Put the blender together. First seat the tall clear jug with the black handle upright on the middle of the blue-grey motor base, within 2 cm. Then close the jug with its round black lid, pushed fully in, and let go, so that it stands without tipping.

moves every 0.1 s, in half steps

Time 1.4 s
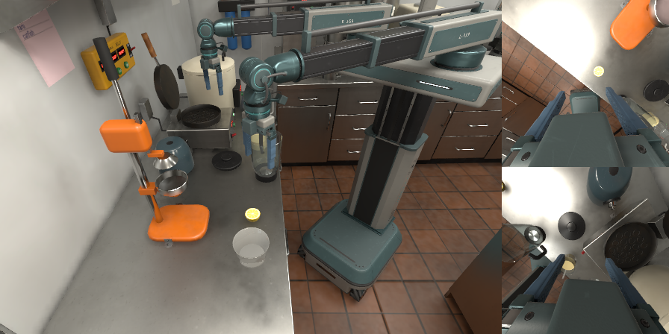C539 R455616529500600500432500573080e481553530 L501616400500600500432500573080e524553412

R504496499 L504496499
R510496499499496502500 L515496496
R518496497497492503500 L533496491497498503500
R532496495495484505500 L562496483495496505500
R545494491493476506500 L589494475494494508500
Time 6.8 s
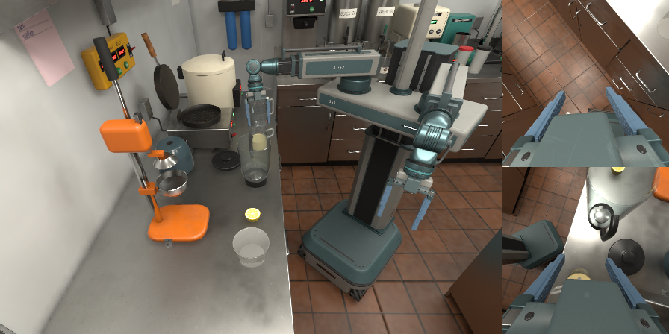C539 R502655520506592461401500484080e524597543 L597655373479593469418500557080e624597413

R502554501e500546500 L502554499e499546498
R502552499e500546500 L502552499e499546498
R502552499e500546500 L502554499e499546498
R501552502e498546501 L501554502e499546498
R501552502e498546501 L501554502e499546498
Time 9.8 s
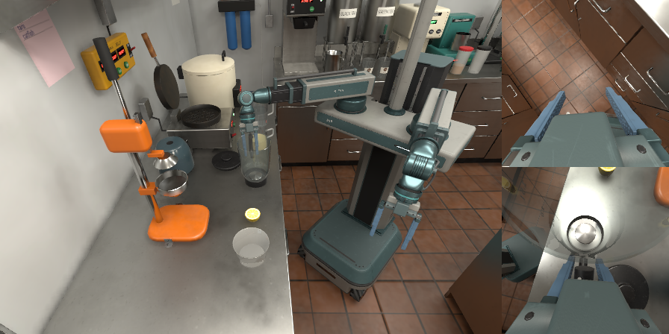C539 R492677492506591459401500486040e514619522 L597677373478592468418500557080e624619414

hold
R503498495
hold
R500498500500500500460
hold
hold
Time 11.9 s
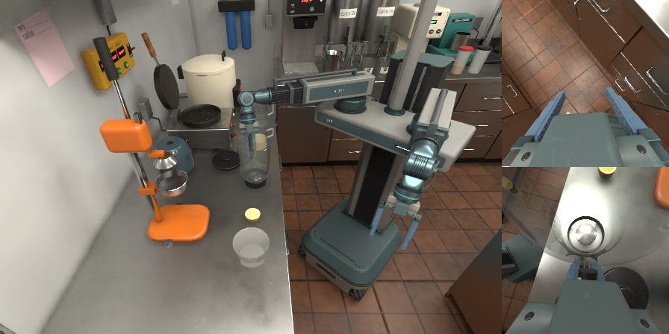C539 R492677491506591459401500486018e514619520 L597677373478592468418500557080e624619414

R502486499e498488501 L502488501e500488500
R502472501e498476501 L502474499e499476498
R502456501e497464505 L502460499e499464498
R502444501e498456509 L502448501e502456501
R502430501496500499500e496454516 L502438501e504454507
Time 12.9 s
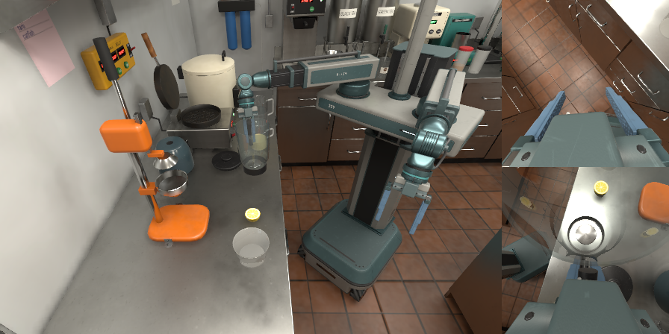C539 R492657491506591458401500486018e514600521 L597657373477591467418500557080e625600414

R502438501e499454504 L502444501e500454500
R502438501e499454504 L502442501e500454500
R502440501e501454502 L502444501e500454500
R502438501e501454504 L502442501e500454500
R502438501e501454504 L502444501e500454500
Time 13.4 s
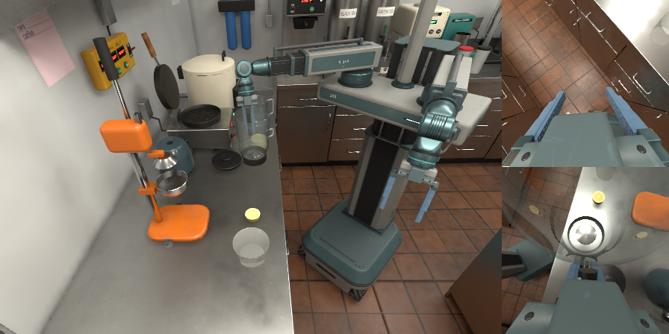C539 R492645491506591458401500486018e514587521 L597646373477591467418500557080e625587414

R504440501e501454502 L502444499e499454498
R504448501e501454498 L502452499e496454495
R502460501e501464496 L504464501e496464493
R502476501e499482496 L504482501e499482496
Re500496500 Le499496498
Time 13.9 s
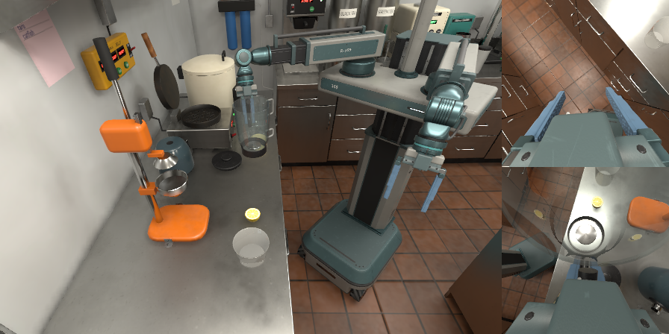C539 R492635491506591459401500486018e514577521 L597635373478592468418500557080e625577414

hold
hold
hold
R493490504496504499500
R480490510496510499500
R463492517496518501500
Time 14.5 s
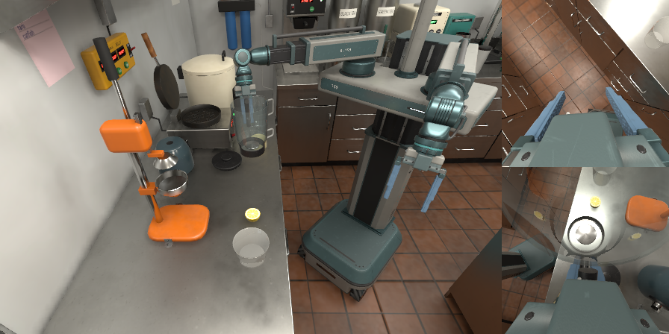C539 R490635492505591459401501489018e512578521 L597635373478592468418500557080e625578414

R450494522498524501500
R439494526498530499500
R429494528498534499500
R427492527496534501500
R427492527496534501500 L502498501
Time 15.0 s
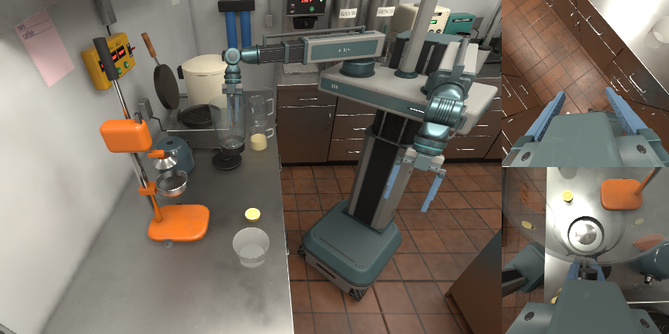C539 R475635497495591459401501514018e503578526 L597635373478592468418500557080e625578414

R426492525496534501500
R425494523498534501500
R423492522498536501500
R423492522498536501500
R425492521496534501500
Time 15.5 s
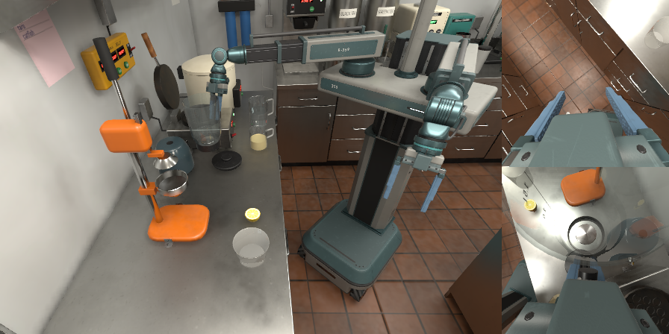C539 R452635504482591463412501547018e490578528 L597635373478592468418500557080e625578414

R422492520496534501500
R422492518496534501500
R421492516499536502500
R421490514499536502500
R423490513499532502500
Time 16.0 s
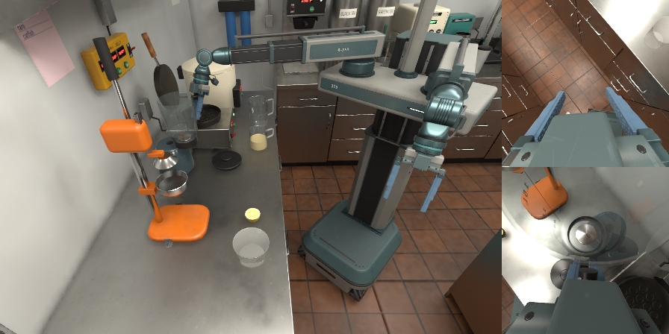C539 R433635508472591471430501571018e475578527 L597635373478592468418500557080e625578414

R429490512497528503500
R440490509499526502500
R458490506499520502500
R474490503499512502500
R488490503
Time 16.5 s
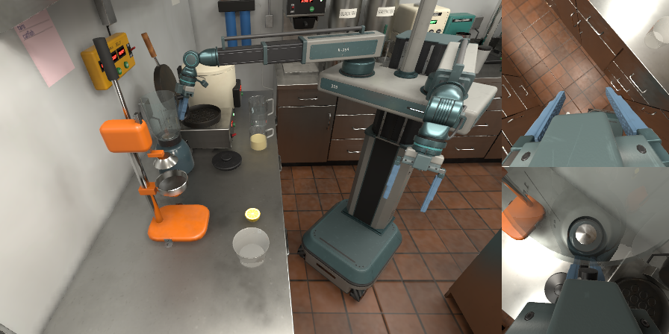C539 R416635510466591478448502586018e463578525 L597635373478592468418500557080e625578414

hold
R504490501499500504500
hold
hold
hold
hold
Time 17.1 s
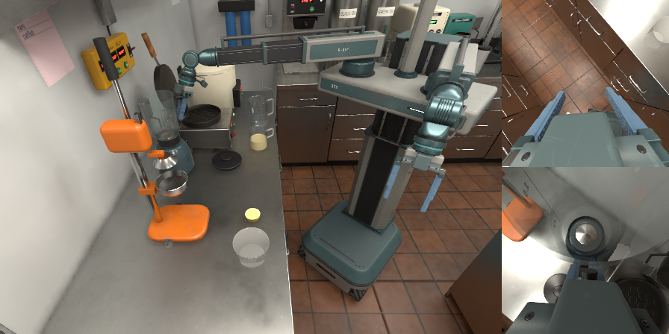C539 R416635510465591478449501586018e463578525 L597635373478592468418500557080e625578414

R502492501499500504500 L504500501
R502494501 L504502501
R504496499 L502504499
R504498499 L502504499
R504500499 L504506501
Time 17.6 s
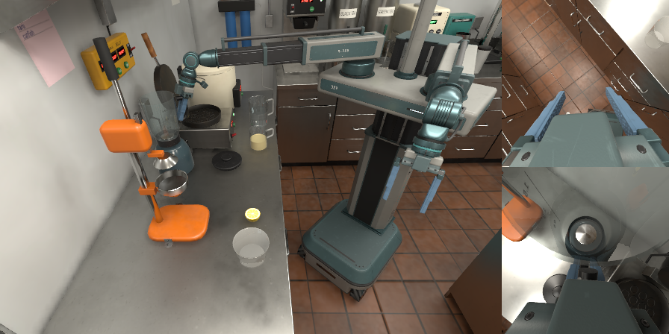C539 R415636510465591479449500586018e463579525 L596637373478592468418500557080e625579414

R504500501 L504508501
R504500501 L504508501
R502502501 L502508499
R502502499 L504508499
R504502501 L504508499
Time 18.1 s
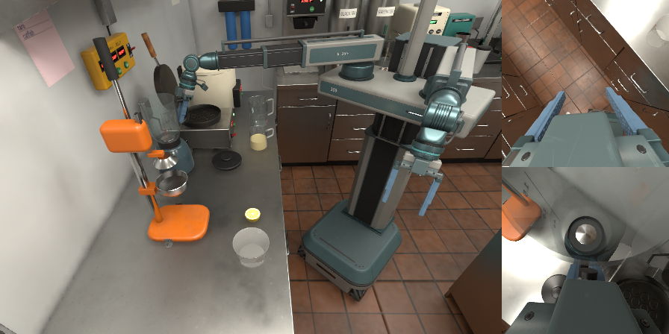C539 R415639510465591479449500586018e463581525 L597639373478592468418500557080e625581414

R504500499 L504506501
R504490501 L504496501
L502494499
hold
hold
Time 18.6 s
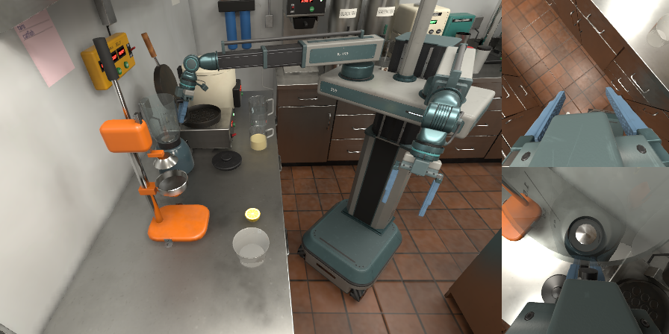C539 R415639510465591479449500586018e463581525 L596639373478592468418500557080e625581413

hold
R502496499500500500527
R502496499
hold
hold
hold
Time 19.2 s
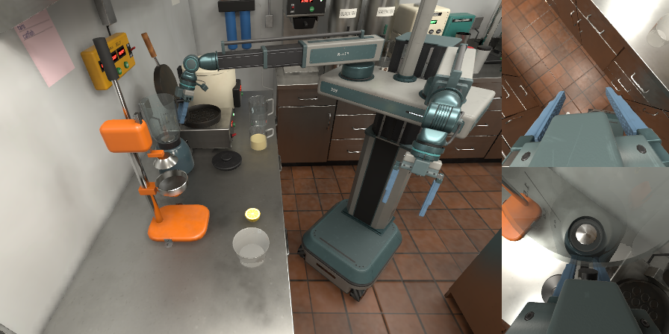C539 R415639510465591479449500586038e463582525 L597639373478592468418500557080e625582413

hold
R505496503
R515492508499500504500
R532488518496500507500
R559480531491502513500
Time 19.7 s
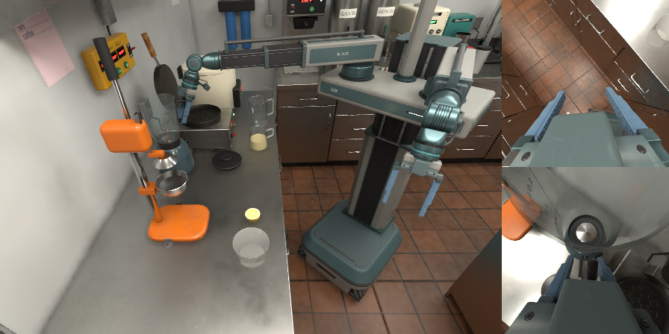C539 R418638512463590478449500586045e467582527 L597639373478592468418500557080e625582413

R579472538489502520500
R589466529488508524500
R589460512487516527500
R581458494487522527500
R574458481489524526529
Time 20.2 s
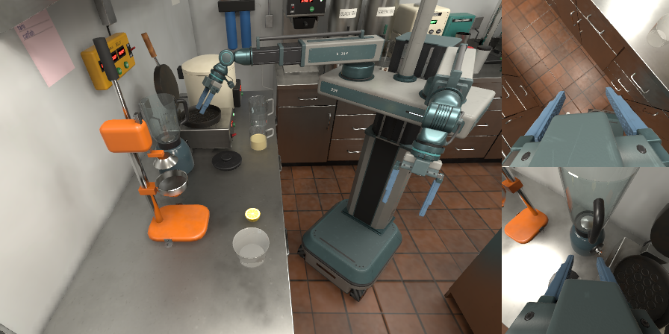C539 R437631517445579473456500590045e501582534 L597639373478592468418500557080e625582413

R566458475491526526500
R561458474492528525500
R561456472492528525500
R559456473494526524500
R550462478495520520500
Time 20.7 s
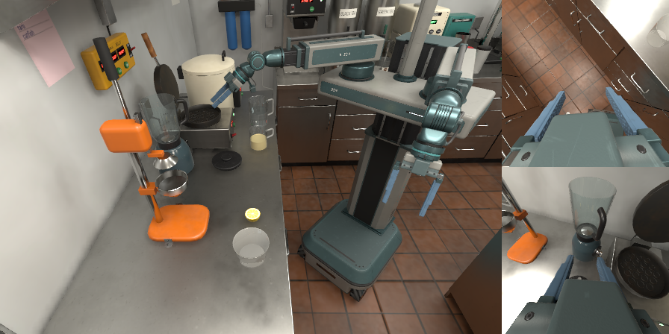C539 R455620510422561485481500598052e529582524 L597639373478592468418500557080e625582413

R535470484498514515500
R517482493498508509500
R506492498
hold
hold
hold
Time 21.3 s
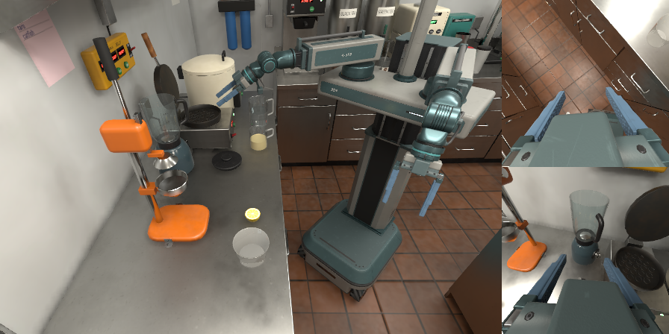C539 R460616508417555490488500599074e536582520 L597639373478592468418500557080e625582413

hold
R502498501
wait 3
R502502501 L501502502
R502510501e500510500 L501508502e500510500
R502518501e500520500 L502518501e500520500
R501528502e500530500 L502528499e500530500
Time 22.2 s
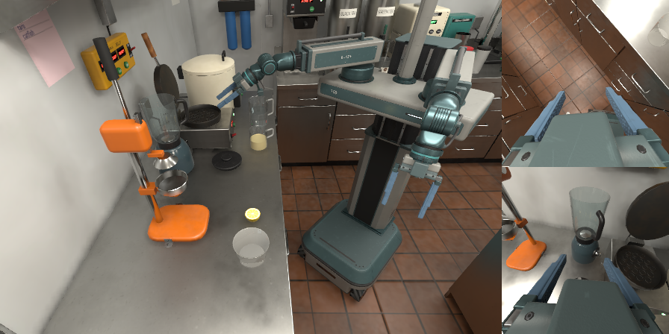C539 R460619508417555490488500599074e537584520 L597642373478592468418500557080e625584414

R500538500e500540500 L502538499e499540498
R500546500e498544501 L500546500e498544499
R502552501e498546499 L502552501e496546495
R502556501e496546499 L502556501e496546493
R502554501e496546499 L502556501e496546495
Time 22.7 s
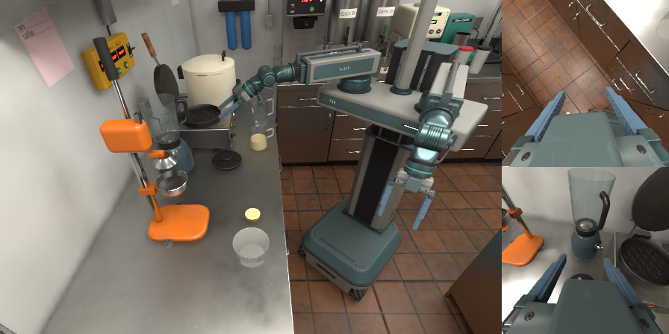C539 R460632508418556490488500599074e536595520 L597655373478593469418500557080e624595413

R502552499e498546501 L501556502e497546497
R502550501e498546501 L501554502e498546499
R502550501e498546501 L502552499e500546500
R501548502e498546501 L502552499e500546500
R500550500e498546501 L502556501e497546497
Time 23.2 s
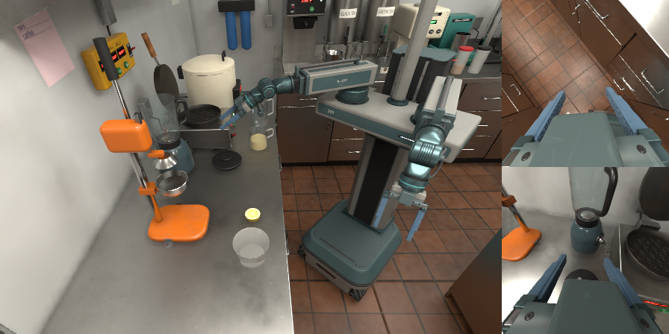C539 R460645508418556490488500599074e536608520 L597667373478593469418500557080e624608413

R502552499e498546501 L501556502e497546497
R502552499e498546501 L500556500e498546499
R502550501e500546500 L500554500e499546498
R502548501e500546500 L502554501e500546500
R502548501e500546500 L502554501e500546500
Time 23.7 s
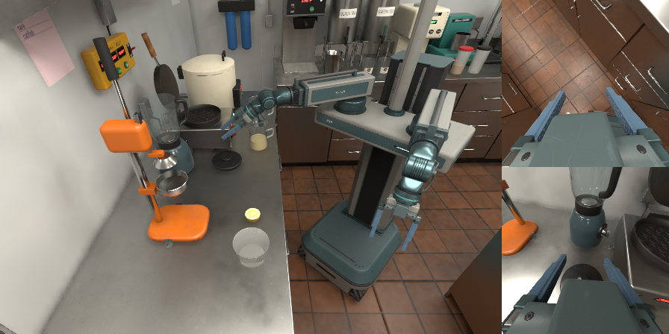C539 R460656508418557490488500599074e536620520 L597678373479593469418500557080e624620413

R501548502e500546500 L502552501e500546500
R501550502e498546501 L502554499e499546498
R500550500e498546501 L500554500e499546498
R502550499e500546500 L500554500e498546499
R502548499e500546500 L501552502e500546500
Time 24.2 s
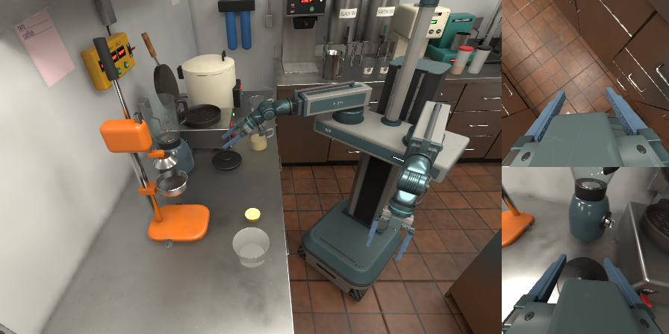C539 R460670508418557490488500599074e536633520 L597692373478593469418500557080e624633413

R502548501e500546500 L502552501e500546500
R502548501e498546501 L502552501e499546498
R501546502e500546500 L502550501e500546500
R501538502e502546501 L501542502e504546505
R501528502e502536501 L500532500e503536503
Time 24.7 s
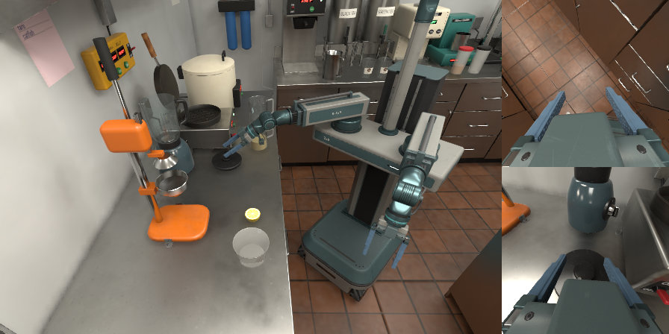C539 R460681508417555490488500599074e536645520 L597704373478592468418500557080e624645413

R502516499e502522499 L502518499e501522502
R502504499 L502504499
hold
hold
hold
R501514502502500491500
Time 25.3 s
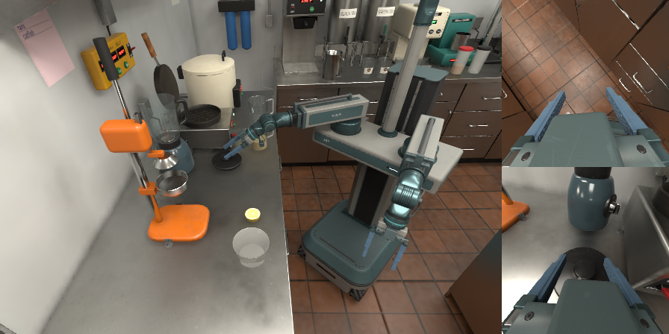C539 R460683508417555490488500599074e536648520 L597706373478592468418500557080e625648413

R501530504501500483500
R501536504502500479500
R501532504503500481500
R502518501501500487500
R502506499
